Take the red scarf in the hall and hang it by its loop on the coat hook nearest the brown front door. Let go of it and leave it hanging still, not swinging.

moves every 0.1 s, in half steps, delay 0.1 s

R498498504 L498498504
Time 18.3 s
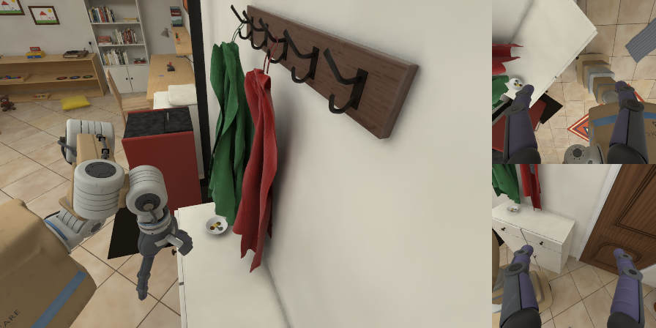C537 R393633221576547544555488417126t500426646i500574647e303638176 L458635330500600500452500412126t500575646i500426647e416574367

R498494504 L498494504
R498482504e506488498 L498484504e498486497
R498468504e509472499 L498470504e500470500
R499454506e511460498 L501456504e501458497
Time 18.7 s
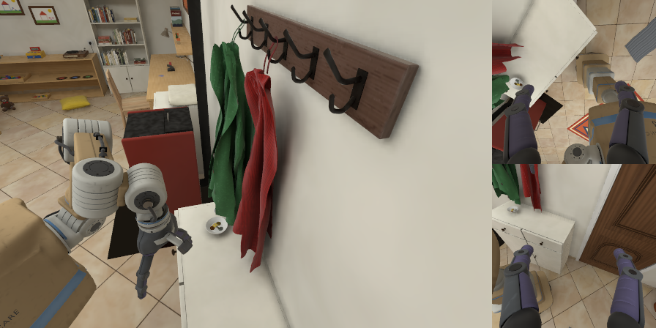C537 R393630221576547544555488417126t500426646i500574647e304635176 L458631330500600500452500412126t500575646i500426647e415571366

R501446504e515454497 L501448504e500458486
R499442503e518452498 L499442503e500456486
R499450503e509456499 L498450504e502458492
R498452504e504456499 L498454504e502458496
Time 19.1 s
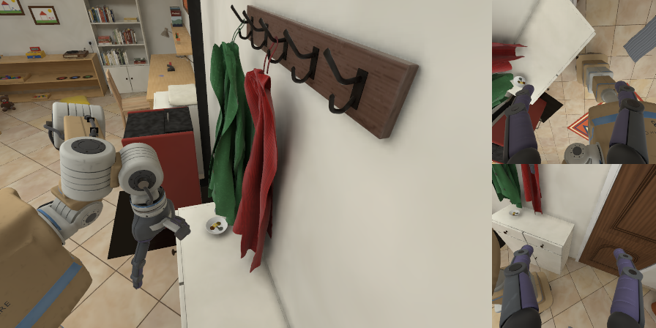C537 R393619221576547544555488417126t500426646i500574647e306626176 L458621330500600500452500412126t500575646i500426647e415562365

R499450506e504454499 L498452504e501456497
R499448506e504452499 L498450504e501454497
R498452504e503456501 L499454506e503456498
R498452504e503454501 L501454504e502456496
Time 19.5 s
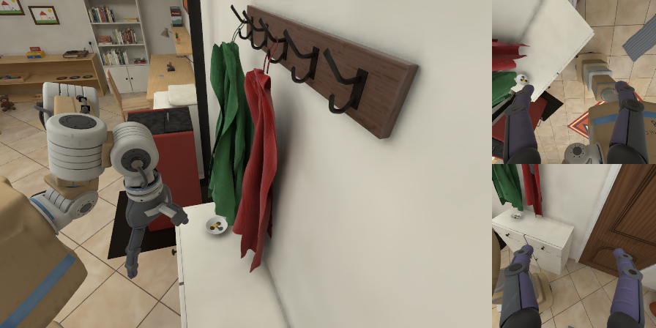C537 R393609222576547544555488417126t500426646i500574647e306616176 L458611330500600500452500412126t500575646i500426647e415552365

R498452504e504456499 L499452503e502456496
R499456503e500458500 L498458504e501456502
R499466503e491462501 L498468504e505460511
R499482506 L498482504e506476508
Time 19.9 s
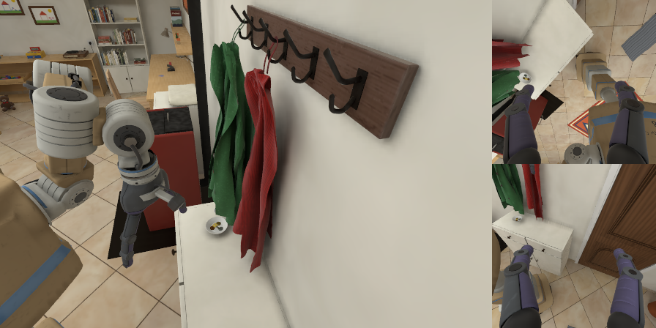C537 R393601221576547544555489417126t500426646i500574647e305607176 L458603330500600501452500412126t500575646i500426647e415542366

Le504494499
R498498504
hold
hold
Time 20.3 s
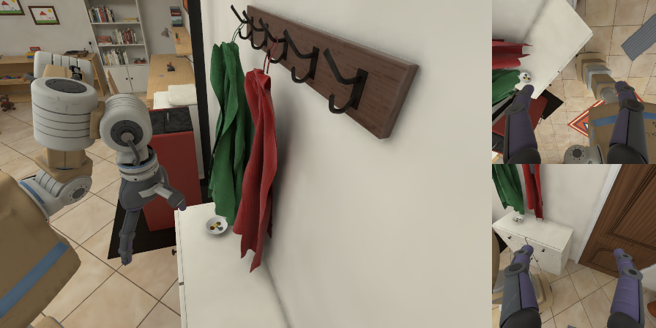C537 R393601221576547544555488417126t500426646i500574647e305606176 L458602330500600500452500412126t500575646i500426647e415542366

L498498508491494504500t500498500i500503500
L498498511481488508500t500488500i500512500e514508550
L500498514470482513500t500488500i500512500
L502500513461478517500t500489500i500511500
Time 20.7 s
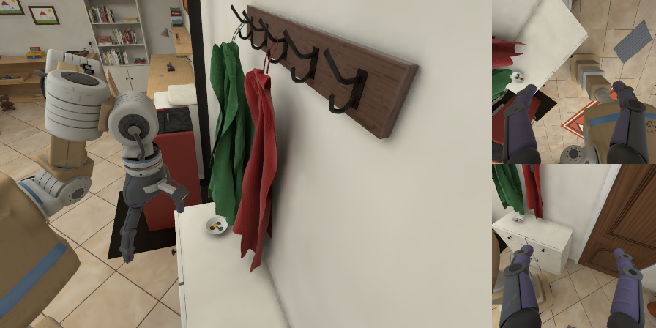C537 R393600221576547544555488417126t500426646i500574647e305606176 L458602331495599489459488410113t500565646i500436647e418543376

L504500514454474521500t500493500i500511500
L506500516453472524500t500494500i500511500
L505498518453470527500t500495500i500511500
L504496521453470527500t500494500i500511500
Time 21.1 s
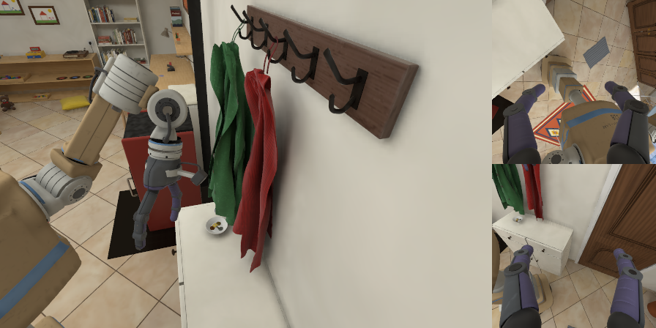C537 R393600222576547544555488417126t500426646i500574647e305606176 L459602332485588455482453414092t500557646i500448647e428557401

L503492527454470528500t500493500i500504500
L504488531456470527500t500492500i500504500
L507482539456468527500t500492500i500503500
L507478546457466529500t500501500i500507500
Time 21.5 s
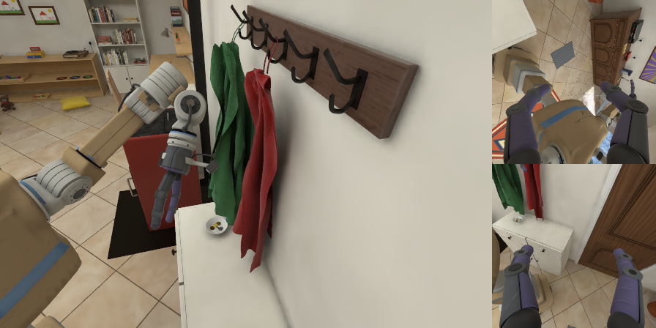C537 R393600222576547544555488417126t500426646i500574647e305606176 L461599338483565426512427433078t500548646i500454647e431578420

L508474555457466529500t500490500i500524497e487614559
L507472565458466531500t500499500i500501500e482612548
L509470578461464531500t500497500i500495500
L509464585462464530500
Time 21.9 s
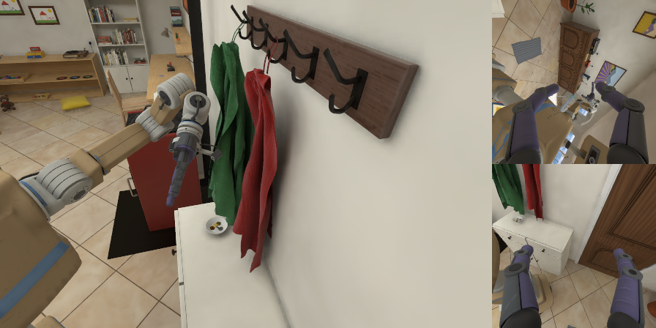C537 R393600222576547544555488417126t500426646i500574647e305606176 L464593351493537407543417464066t500544647i500462647e426601431

L507460594464464529500i500494500e457566529
L507458601467464529500e458548523
L507458604474464529500e457520522
L507456604476466528500e456502520
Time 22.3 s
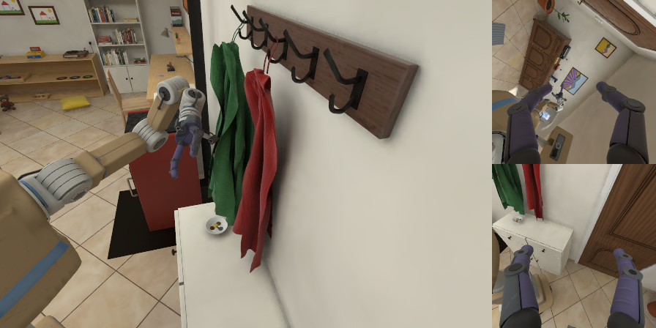C537 R393600222576547544555488417126t500426646i500574647e305606176 L467585371514515402565424498072t500545647i500457647e417612437

L507454601477468527500e454484521
L508452598481470525500e452466518
L511448596482470524500e450450514
L516444593483470526500e446436512
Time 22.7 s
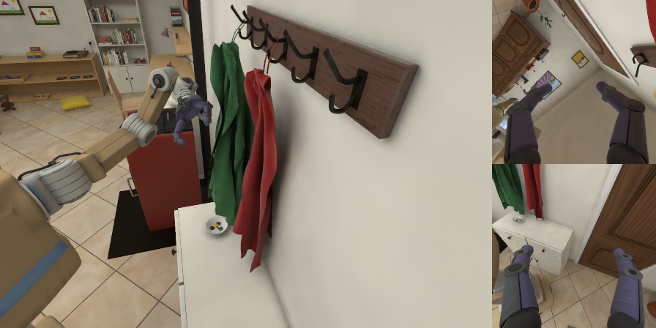C537 R393600222576547544555488417126t500426646i500574647e305607176 L470576393534505406576439524072t500545647i500457647e406606441

L519440590482470527500e441426506
L521438589483472526500e448420498
L526438586485472524500
L529438584485470524500
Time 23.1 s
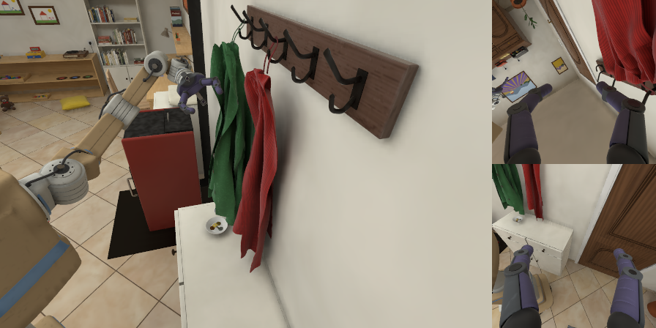C537 R393600222576547544555488417126t500426646i500574647e305606176 L475563412552503415579459546072t500545647i500457647e396588440

L531444575486472522500
L526452564488476518500
L519466547493482514500
L511478531496488508500
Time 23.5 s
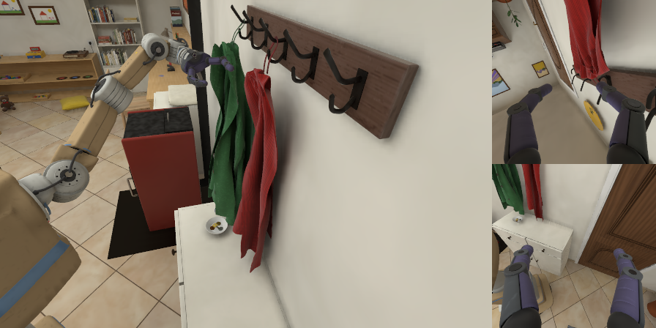C537 R393600222576547544555488417126t500426646i500574647e305606176 L481554425565506424574473561072t500545647i500456647e398574434

L505486518498492504500
hold
L497496502
hold
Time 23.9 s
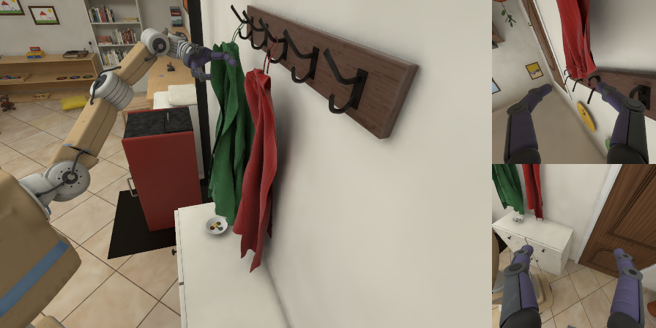C537 R393600222576547544555488417126t500426646i500574647e305606176 L482553428567507426573475564072t500545647i500456647e399573433

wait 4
L493494500
L492494498
hold
L494496499
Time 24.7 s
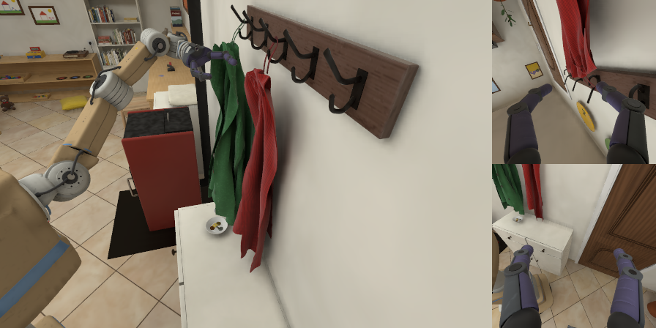C537 R393600222576547544555488417126t500426646i500574647e305606176 L482552428567507426573475564072t500545647i500456647e399573433

hold
hold
L506498498
L522498497
L542498494
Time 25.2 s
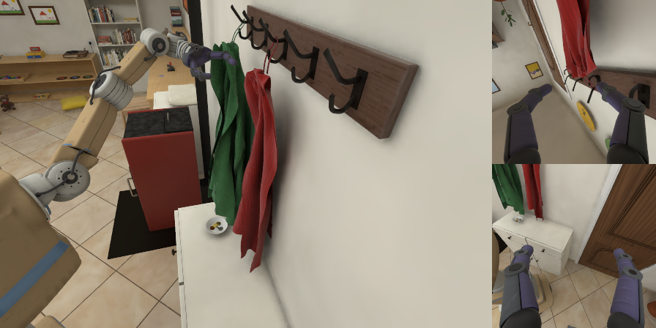C537 R393600222576547544555488417126t500426646i500574647e305606176 L483552428567507426573475564072t500545647i500456647e401572433

L555498489
L555496482500498500500
L550496474
L540494466
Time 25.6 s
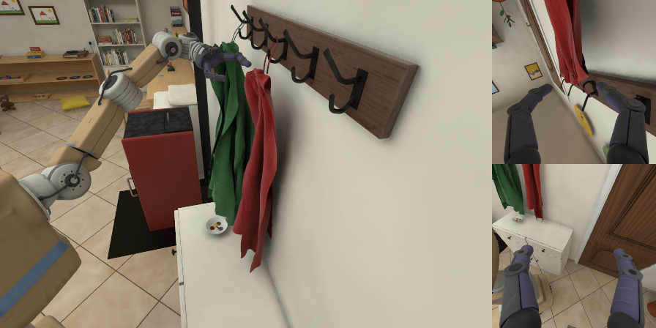C537 R393600222576547544555488417126t500426646i500574647e305606176 L495553425567507426573476564072t500545647i500456647e409572430

L533494459t500499500i500502500
L525494455t500493500i500507500
L522494454t500490499i500516499
L517494460t500495499i500505500
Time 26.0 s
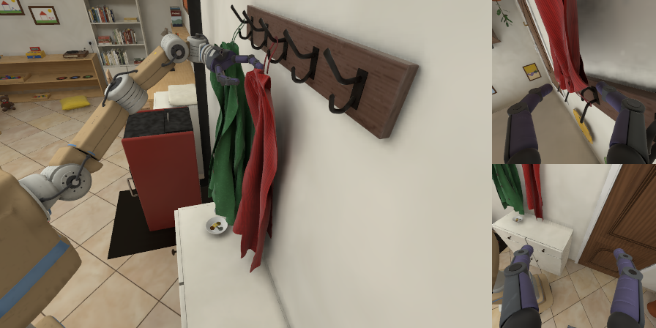C537 R393600222576547544555488417126t500426646i500574647e305606176 L502552416567507427573476564065t500541647i500460647e411574430

L512496471t500495500i500505500
L505496482t500489498i500513497
L500496493t500499500i500501500
Lt500499500
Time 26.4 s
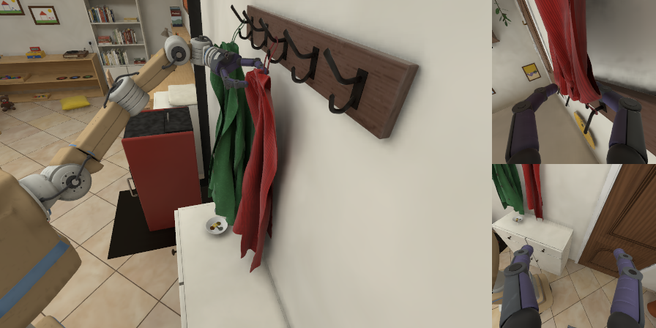C537 R393600222576547544555488417126t500426646i500574647e305606176 L505552411568507427572475564043t500531645i500472645e412575430

Lt500499501i500500501
Li500504501
Lt500495500i500504500
Lt500495500i500505500
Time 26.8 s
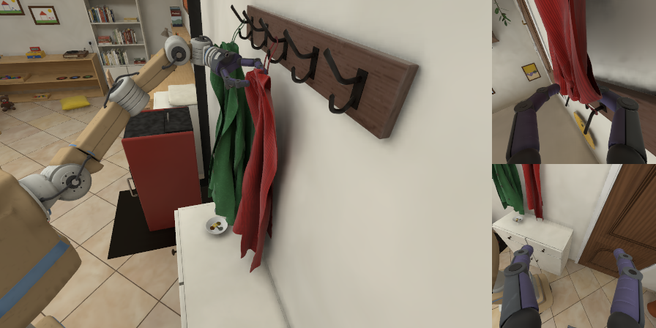C537 R393600222576547544555488417126t500426646i500574647e305606176 L505552411568507427572475564041t500530646i500472647e412575430

Lt500495500i500505500
Lt500495500i500505500
Lt500495500i500505500
Lt500495500i500505500
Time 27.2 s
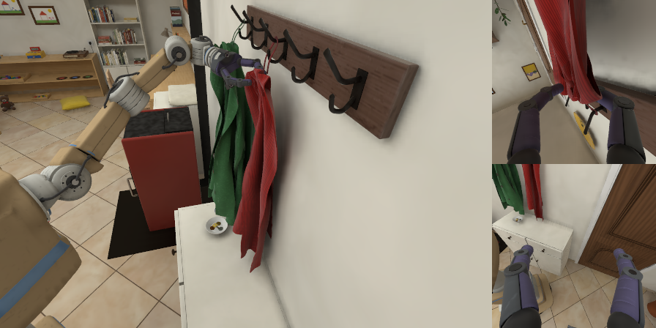C537 R393600222576547544555488417126t500426646i500574647e305606176 L505552411568507427572476564030t500524646i500477647e412575430

Lt500495500i500505500
Lt500501500i500505500
Lt500491497i500513495
Lt500479491i500530486
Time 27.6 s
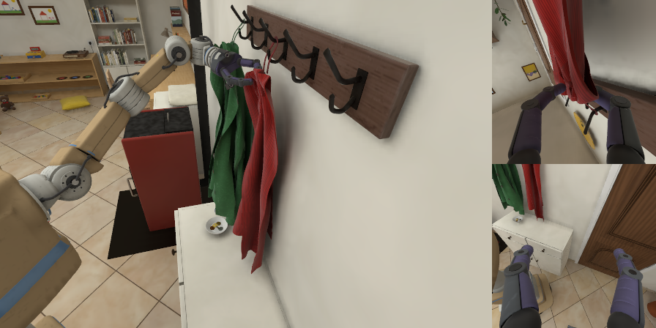C537 R393600222576547544555488417126t500426646i500574647e305606176 L505552411568507427572475564025t500522646i500480647e412575430

Lt500468483i500542473
Lt500468483i500542473
Lt500468483i500543472
Lt500469484
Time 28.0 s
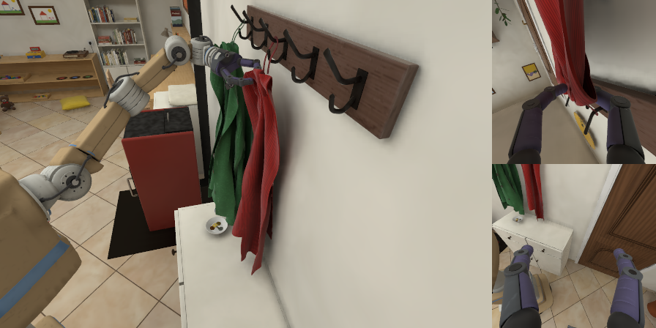C537 R393600222576547544555488417126t500426646i500574647e305606176 L505552411568507427573475564020t500518645i500482646e412575430

Lt500470484
hold
L492496498498500504500
L489494495497500509500
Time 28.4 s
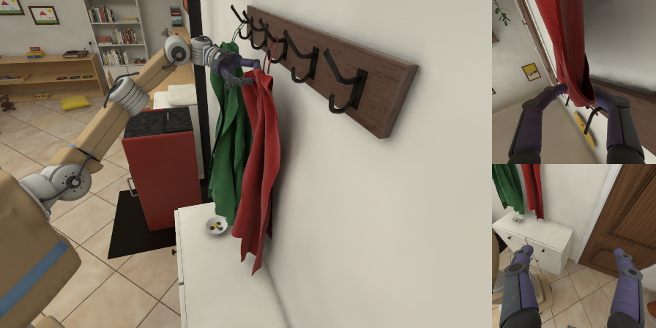C537 R393600222576547544555488417126t500426646i500574647e305606176 L505552411568507427572476564020t500518645i500482646e412575430

L487492492496500512500
L484490491496500515500
L484488491496500515500
L484488491496500515500
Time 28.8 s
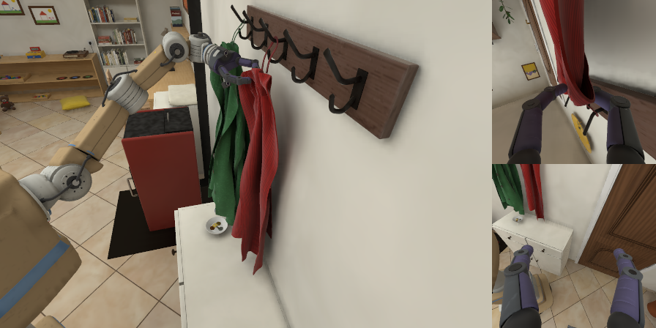C537 R393600222576547544555488417126t500426646i500574647e305606176 L503551410567511426574485565019t500518645i500482646e411571429

L484488491496500515500
L484486491496500515500
L484486491496500515500
L484486491496500515500
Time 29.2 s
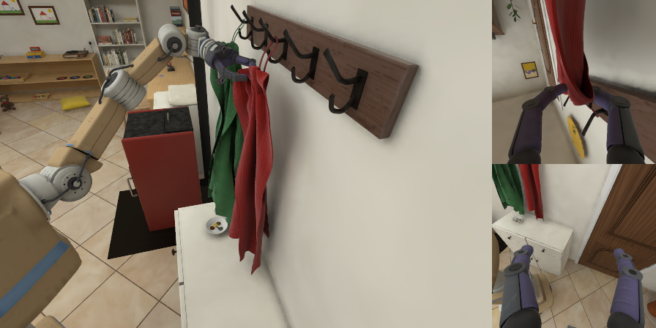C537 R393600222576547544555488417126t500426646i500574647e305606176 L501549408565516426575495565019t500518645i500482646e411567426

L483484492496500515500
L482482491496500515500
L479478490496500515500
L476474489496500515500
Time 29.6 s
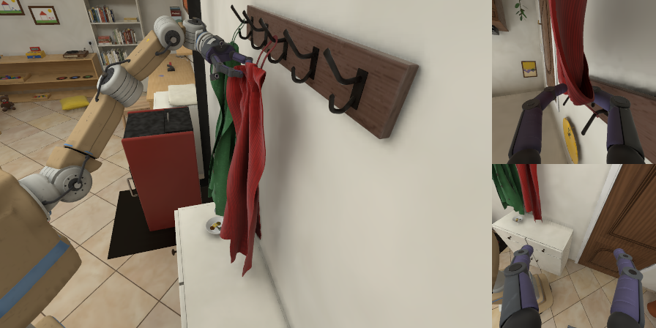C537 R393600222576547544555488417126t500426646i500574647e305606176 L498547407563521426575506566019t500518645i500482646e411563422

L472466490496500512500
L466456489497502509500e506474469
L461446488e502474470
L457444486e491476475
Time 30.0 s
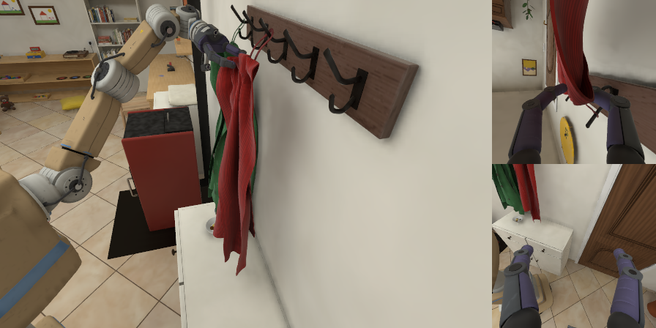C537 R393600222576547544555488417126t500426646i500574647e305606176 L493540405561525425575513565019t500518645i500482646e412557416

L445456479e466478492
L431470469e438484508
L449484445e445494515
L485492416500500500500e478506514
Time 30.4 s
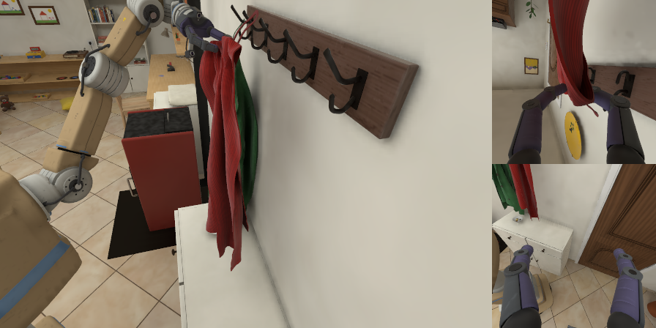C537 R393600222576547544555488417126t500426646i500574647e305606176 L482532399561524425575514565019t500518645i500482646e402554417

L516498398
L531500391
L533498394
L531496395
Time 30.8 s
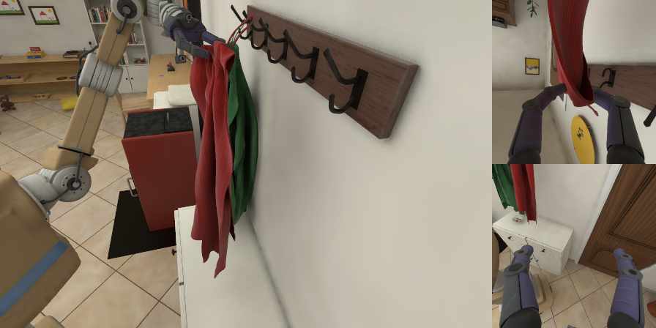C537 R393600222576547544555488417126t500426646i500574647e305606176 L485532378561525425575513565019t500518645i500482646e406558419

L528494397
L527494396
L528496395
L530496394
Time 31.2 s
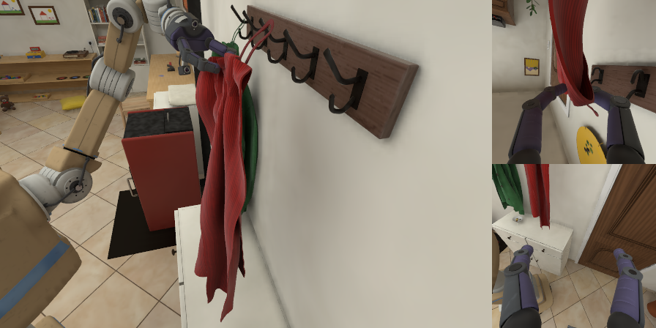C537 R393600222576547544555488417126t500426646i500574647e305606176 L492532357561525425575513565019t500518645i500482646e413557415

L529496406
L523496420
R497498502 L517496438
L509496460
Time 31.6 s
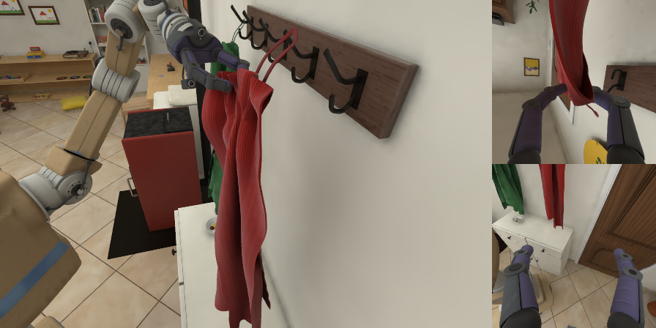C537 R393600222576547544555488417126t500426646i500574647e305606176 L498532337561525425575513565019t500518645i500482646e418554408

L504496481t500471485i500544471
L499498496
hold
hold
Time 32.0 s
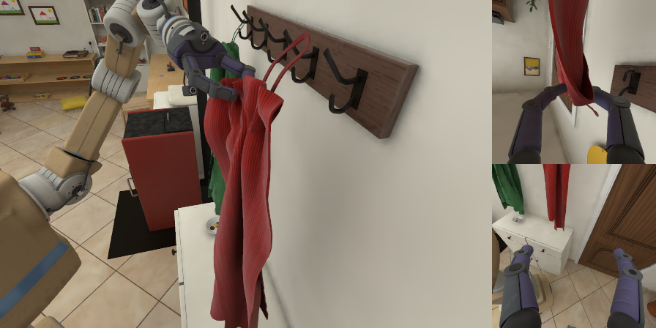C537 R393600222576547544555488417126t500426646i500574647e305606176 L499532333561525425575514565019t500518645i500482646e419554406

hold
hold
hold
L499498506
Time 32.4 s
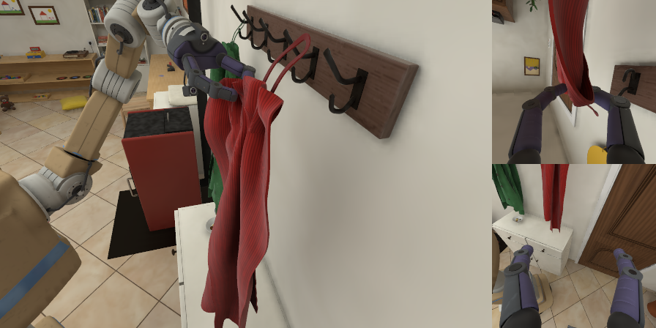C537 R393600222576547544555488417126t500426646i500574647e305606176 L499532333561525425575514565019t500518645i500482646e420554406

hold
hold
hold
L514498507
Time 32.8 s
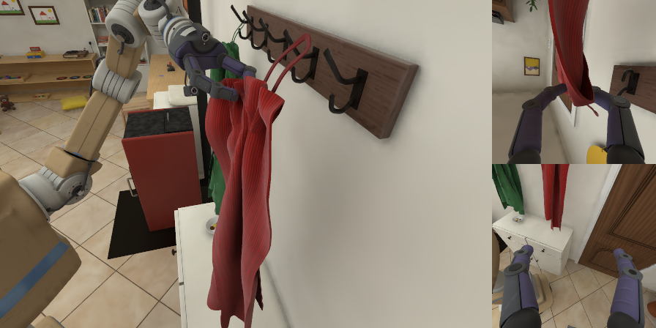C537 R393600222576547544555488417126t500426646i500574647e305606176 L499532334561525425575514565019t500518645i500482646e420554406

L532500512
L545506513
L546510515
L539524515
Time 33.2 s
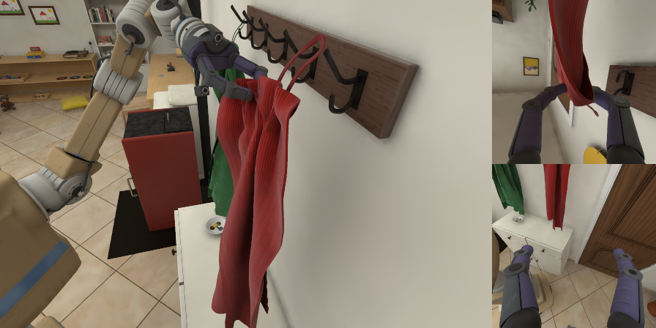C537 R393600222576547544555488417126t500426646i500574647e305606176 L506533336561525425575514565019t500518645i500482646e423554403

L531536513
L525540512501500497500
L522538512501500494500
L521532510502500492500
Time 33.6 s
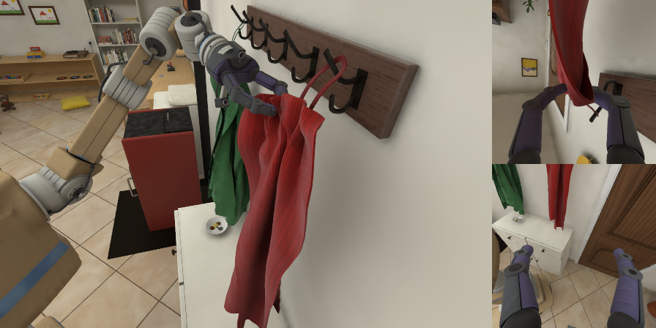C537 R393600222576547544555488417126t500426646i500574647e305606176 L514541338561524425575512565019t500518645i500482646e427559406

L518524509504500488500
L516518509504500485500
L511514509503500483500
L508512509503500483500
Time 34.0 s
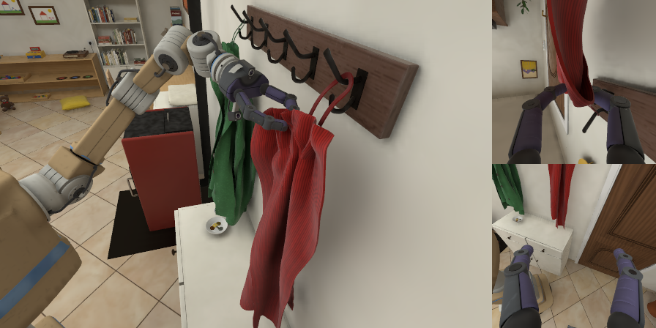C537 R393600222576547544555488417126t500426646i500574647e305606176 L518546340563521425576504565019t500518645i500482646e429564410

L507508507504500485500
L506506506504500485500
L508506504503500483500
L506504506503500483500
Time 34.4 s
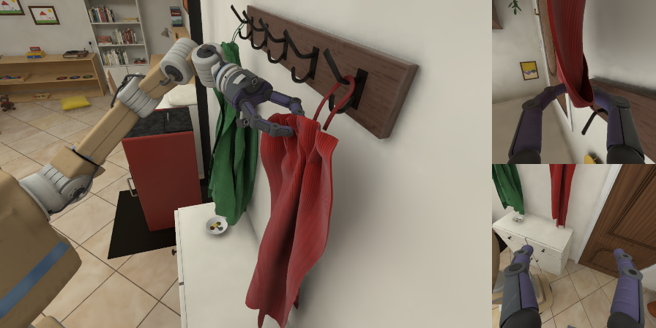C537 R393600222576547544555488417126t500426646i500574647e305606176 L521549341565516426576494565019t500518645i500482646e429567413

L507506507504500485500
L507506507506500484500
L509504506504498485500
L506502506503500486500
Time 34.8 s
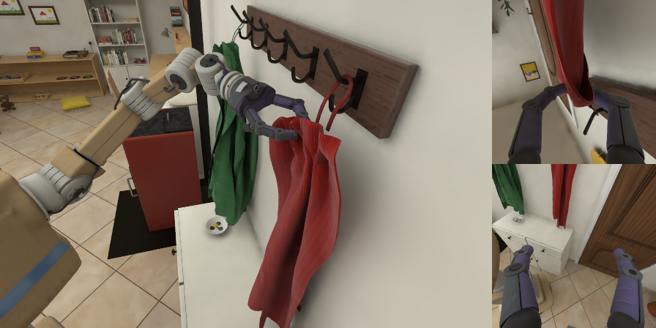C537 R393600222576547544555488417126t500426646i500574647e305606176 L523550342567511426574483565019t500518645i500482646e430570415

L505502504502500489500
L502500503502500492500
hold
Lt500472486i500544470
